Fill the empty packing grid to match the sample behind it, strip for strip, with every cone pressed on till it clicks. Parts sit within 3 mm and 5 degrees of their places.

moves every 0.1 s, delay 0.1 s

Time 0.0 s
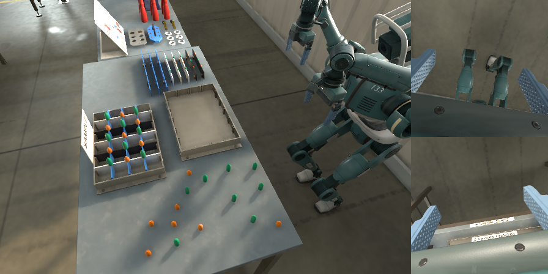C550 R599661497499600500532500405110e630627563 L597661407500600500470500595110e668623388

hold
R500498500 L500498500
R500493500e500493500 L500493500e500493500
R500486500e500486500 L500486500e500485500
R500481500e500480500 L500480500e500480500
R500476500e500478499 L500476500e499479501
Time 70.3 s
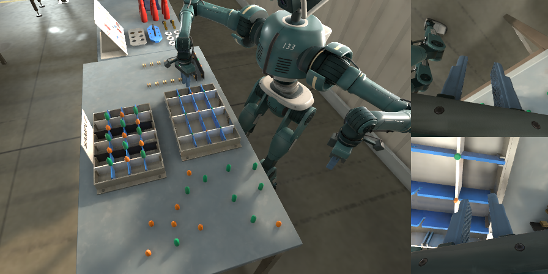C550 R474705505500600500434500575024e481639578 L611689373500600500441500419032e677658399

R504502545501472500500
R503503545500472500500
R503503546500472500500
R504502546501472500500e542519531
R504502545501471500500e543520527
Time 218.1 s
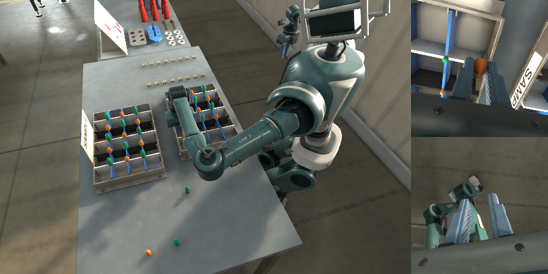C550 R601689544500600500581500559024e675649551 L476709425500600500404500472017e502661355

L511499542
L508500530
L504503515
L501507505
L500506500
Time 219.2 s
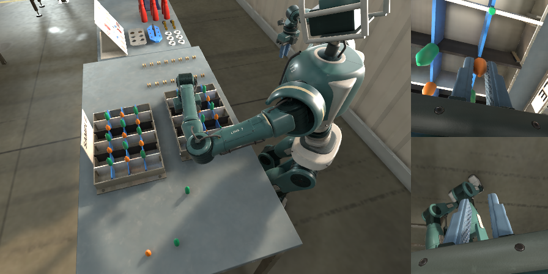C550 R601689545500600500581500559024e675649551 L481711444500600500404500472017e497666371

L500508501
hold
L500502500
hold
hold
L500505500
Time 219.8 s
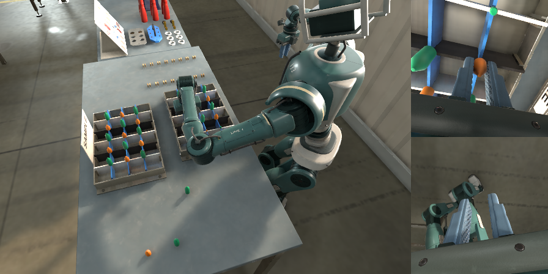C550 R601689545500600500581500559024e675649551 L481714444500600500404500472017e497667371

L500510500
L500513500
L500515499
L500508499
L501500499
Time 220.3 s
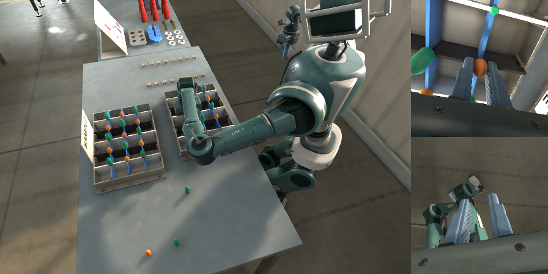C550 R601689544500600500581500559024e675649551 L481715445500600501404500472017e497667371

L501498499
hold
L500498499
hold
hold
hold
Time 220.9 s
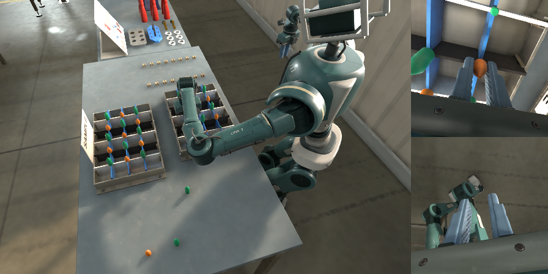C550 R601689545500600500581500559024e675649551 L481715445500600500404500472017e497667371

L500499499500500500510
L500499499500500500508
hold
hold
L501499499500500499507
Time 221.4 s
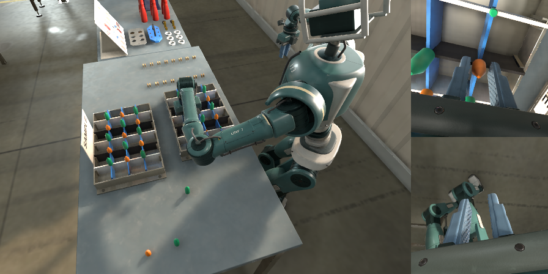C550 R601689545500600500581500559024e675649551 L481715444500600500404500472025e497667371

L503491492
L505483481
L505481465
L504486453
L502492446
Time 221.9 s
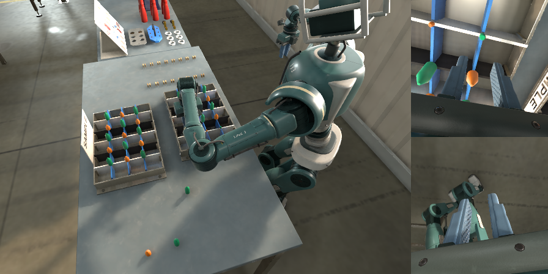C550 R601689545500600500581500559024e675649551 L483708431500600501404501472032e501662358

L500496444
L500498444
L500499444
L499499444
L499499444
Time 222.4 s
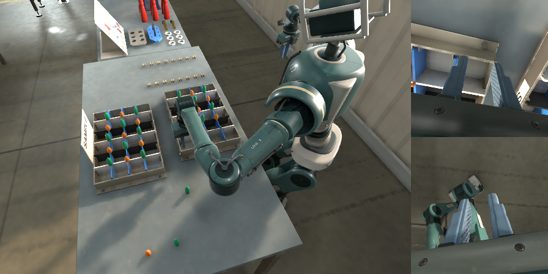C550 R601689544500600500581500559024e675649551 L483706400501600501404501472032e517651333

L500500444
L500503444
L499512447e532479482
L499521452e525486488
L499524464e515490494
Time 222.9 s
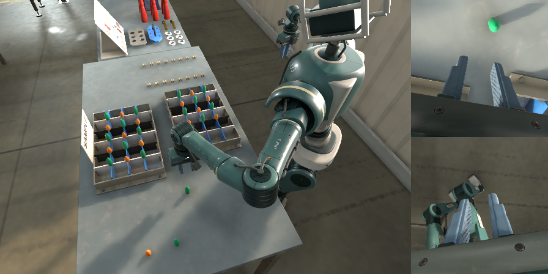C550 R601689545500600500581500559024e675649551 L483709374501600501404501472032e533639323

L500521476
L500512488
hold
hold
hold
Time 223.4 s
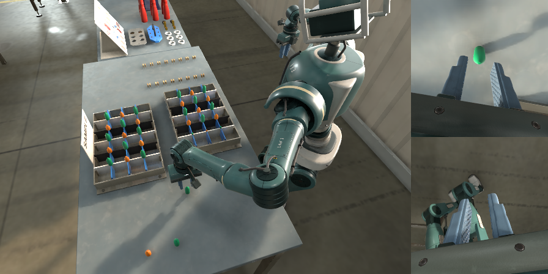C550 R601689545500600500581500559024e675649551 L483717365501600501404501472032e537636321

hold
hold
L499500502
hold
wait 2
L500512500
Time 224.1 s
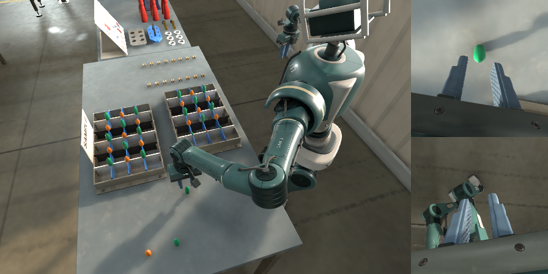C550 R601689545500600500581500559024e675649551 L482717366501600500404501472032e537636321

L500525500
L500530499
L501527499500500501500
L501516500
hold
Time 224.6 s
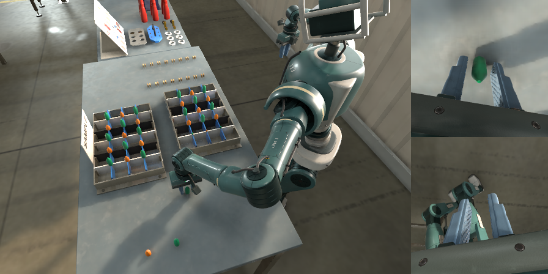C550 R601689544500600500581500559024e675649551 L483729366500600500404501472032e534638322

hold
L500500500500500500468
hold
hold
hold
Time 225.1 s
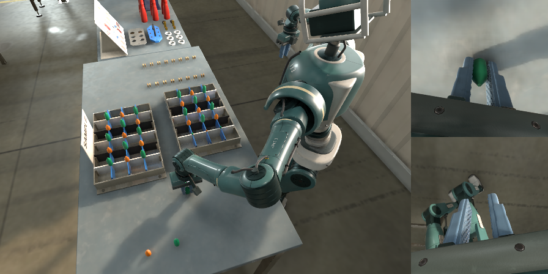C550 R601689545500600500581500559024e675649551 L483729366500600500404500472017e533638322

hold
hold
L500487500
L500472501
L503459505
L507456513
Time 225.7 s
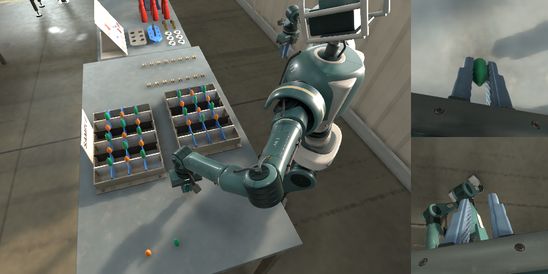C550 R601689544500600500581500559024e675649551 L483721366500600500404500472017e537636321

L514468528
L520485542
L523495549
L524499550
L524500550
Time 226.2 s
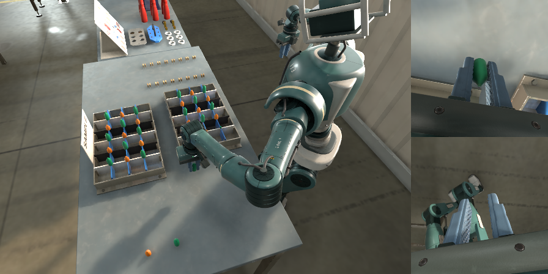C550 R601689545500600500581500559024e675649551 L490710382500600500404500472017e533638322

L524499550
L524499550
L524499550e463530535
L524499550e463529541
L524499550e465529548
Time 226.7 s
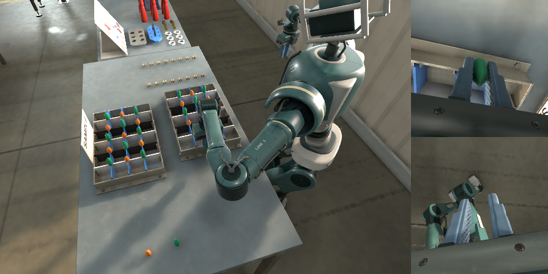C550 R601689544500600500581500559024e675649551 L503709409500600500404500472017e516653335

L524500550e468528553
L523499549e472523556
L519499540
L514500528
L508504515
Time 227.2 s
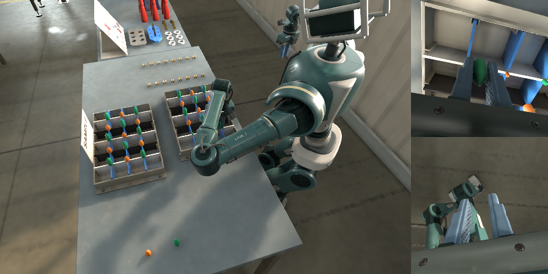C550 R601690545500600500581500559024e675649551 L515709435500600500404500472017e500666362

L502507505
L500505500
hold
L500500500
hold
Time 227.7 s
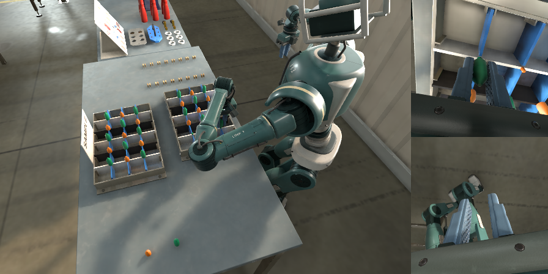C550 R601689545500600500581500559024e675649551 L517710438500600501404500472017e499668366

hold
L500502500
L500504501
L500506501
L500507500
L500505499
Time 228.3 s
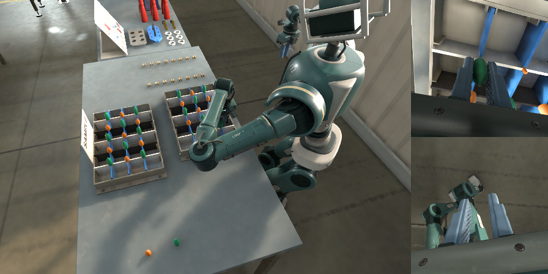C550 R601689545500600500581500559024e675649551 L517713439500600500404500472017e499669366

hold
hold
L500505500
L500511500499500500500
L500513500
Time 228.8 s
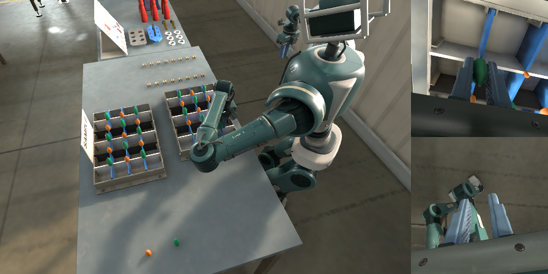C550 R601689544500600500581500559024e675649551 L517714438500600501404500472017e499669366

L500513500
L500508500500500499500
L500501500
L500499500
hold
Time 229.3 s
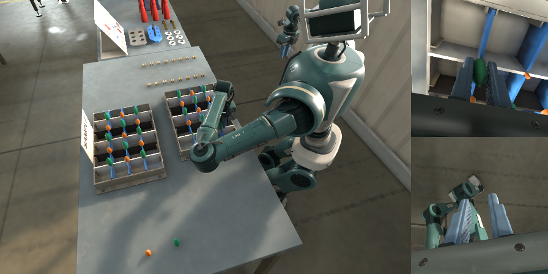C550 R601690544500600500581500559024e675649551 L517715439501600500404501472017e499670366

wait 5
L500500499
hold
hold
hold
L500499500500500500510
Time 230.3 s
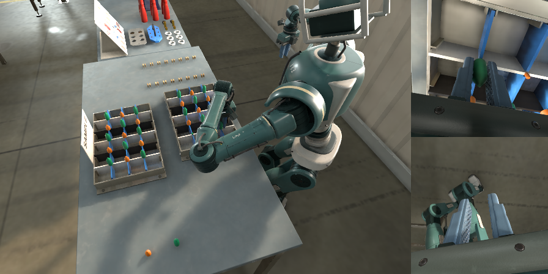C550 R601689544500600500581500559024e675649551 L517714438501600500404501472017e499669366

L500499500500500500508
L500500500
hold
L501496495500500500507
L504486487
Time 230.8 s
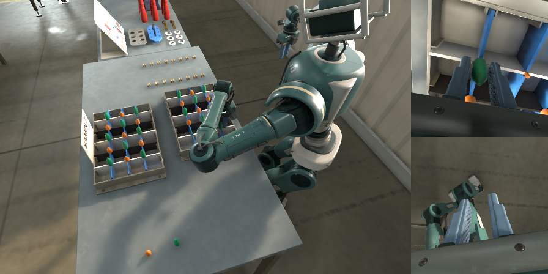C550 R601689545500600500581500559024e675649551 L517714438501600500404501472026e499669366

L501481474
L493483462
L484488454
L478494451
L474497451
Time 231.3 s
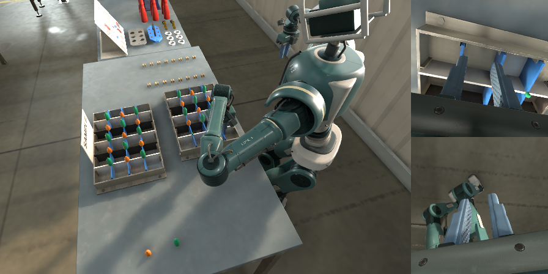C550 R601689544500600500581500559024e675649551 L512706418501600501404501472032e510657342

L473498451
L473497451
L473497451
L473497452
L474498452
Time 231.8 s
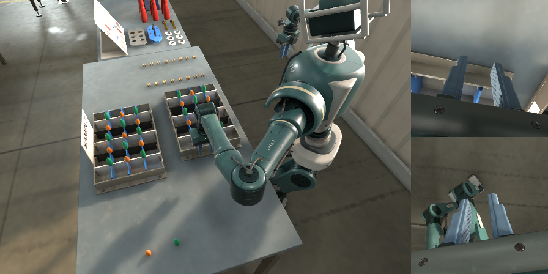C550 R601689544500600500581500559024e675649551 L499705394501600500404501472032e527643326

L474498451e527483488
L474498451e522490491
L473498452e517491494
L473498452e511492497
L474497451e508495498
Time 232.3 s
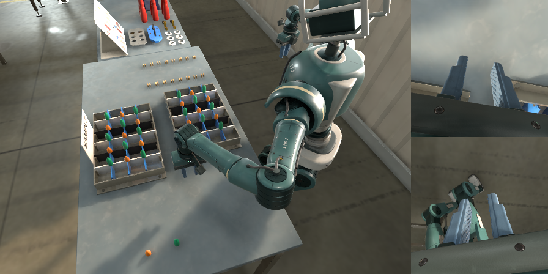C550 R601689544500600500581500559024e675649551 L485704368501600500404501472032e540634320

L473497451e504497499
L473498452e500500500
L473498452e496503501
L473498452e493506502
L474498452
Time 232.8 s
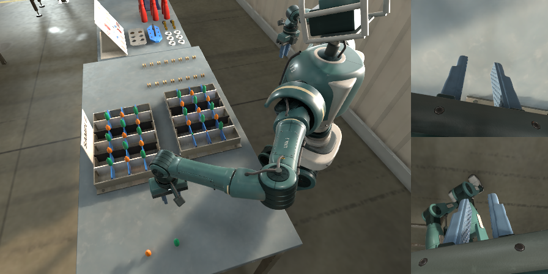C550 R601689545500600500581500559024e675649551 L471703341501600500404501472032e542634319

L474500452
L473503452
L474513456
L478527461
L483533470
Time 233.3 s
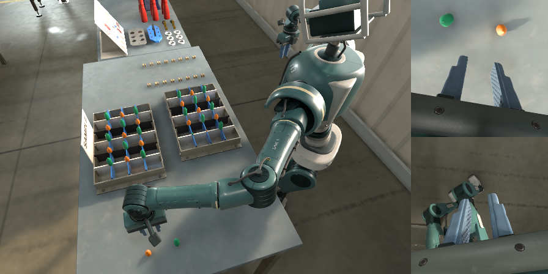C550 R601689545500600500581500559024e675649551 L457706316501600500404501472032e532640323

L487530479
L493520489
L497509496
hold
hold
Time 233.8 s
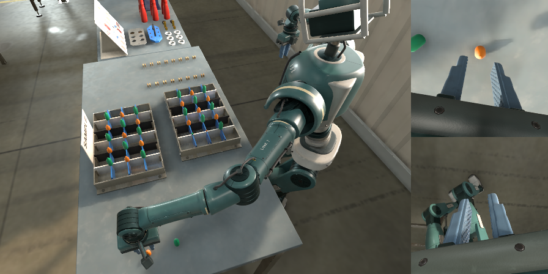C550 R601689545500600500581500559024e675649551 L453716308501600500404501472032e524647328

hold
hold
L499513500501500500500
L499525500
L499531500
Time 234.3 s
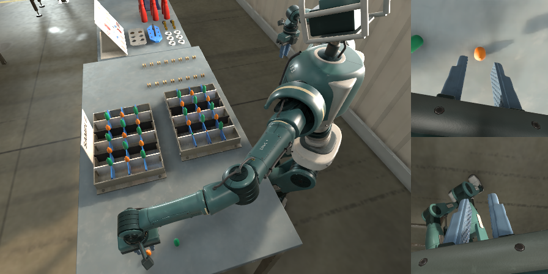C550 R601689545500600500581500559024e675649551 L453720308501600500404501472032e523648328

L499527500
L500516500
L500505500
hold
L500499500500500501468
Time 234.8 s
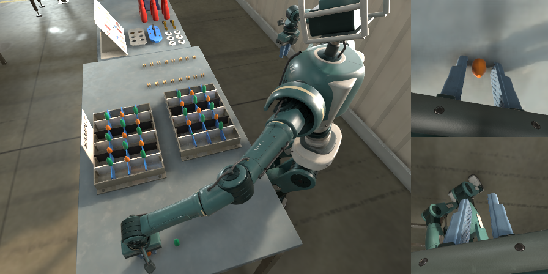C550 R601689544500600500581500559024e675649551 L453729308501600500404501472032e520652331

L500500500
hold
hold
hold
hold
